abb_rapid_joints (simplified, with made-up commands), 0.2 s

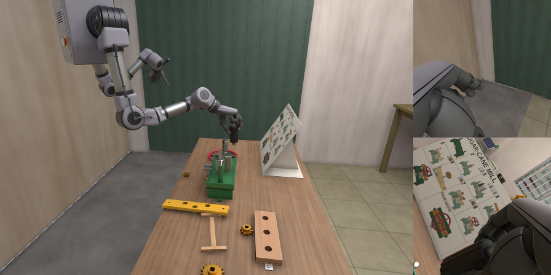R joints -3 9 102 -22 -54 20, 492 -397 1042, 16 -32 -93, 94 -22 24, 31, tips 15 21 124, 22 68 125, 5 67 125, -12 42 56, -28 39 51. L joints 14 17 118 152 103 -91, 525 367 1171, 49 11 -86, 6 -99 -9, 96, tips 15 12 123, 26 -105 124, 5 -106 125, -16 -106 122, -40 -102 103. Torso joints 673. Base. Camera -262 -1206 1429, 55 75 -36, 80 -59 0
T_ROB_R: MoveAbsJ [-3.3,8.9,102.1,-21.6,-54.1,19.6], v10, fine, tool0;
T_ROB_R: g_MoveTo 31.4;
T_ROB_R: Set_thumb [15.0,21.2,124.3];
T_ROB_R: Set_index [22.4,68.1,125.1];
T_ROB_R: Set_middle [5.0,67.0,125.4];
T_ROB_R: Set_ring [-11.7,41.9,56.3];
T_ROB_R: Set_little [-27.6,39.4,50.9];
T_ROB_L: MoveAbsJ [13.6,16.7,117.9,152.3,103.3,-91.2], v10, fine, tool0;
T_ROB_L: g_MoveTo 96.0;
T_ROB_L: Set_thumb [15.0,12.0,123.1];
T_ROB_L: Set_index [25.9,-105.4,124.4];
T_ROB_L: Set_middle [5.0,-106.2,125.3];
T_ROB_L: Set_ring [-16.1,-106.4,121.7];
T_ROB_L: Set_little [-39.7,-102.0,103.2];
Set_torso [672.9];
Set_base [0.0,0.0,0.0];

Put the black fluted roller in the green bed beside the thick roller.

T_ROB_R: MoveAbsJ [-4.1,8.8,103.5,-21.7,-54.6,19.4], v30, fine, tool0;
T_ROB_R: g_MoveTo 16.6;
T_ROB_R: Set_thumb [18.8,56.8,111.3];
T_ROB_R: Set_index [21.4,50.8,119.8];
T_ROB_R: Set_middle [5.0,49.0,117.9];
T_ROB_R: Set_ring [-11.4,41.1,56.7];
T_ROB_R: Set_little [-27.2,39.0,51.7];
T_ROB_L: MoveAbsJ [13.6,16.6,117.9,152.1,103.3,-91.3], v10, fine, tool0;
Set_base [0.1,0.0,0.0];
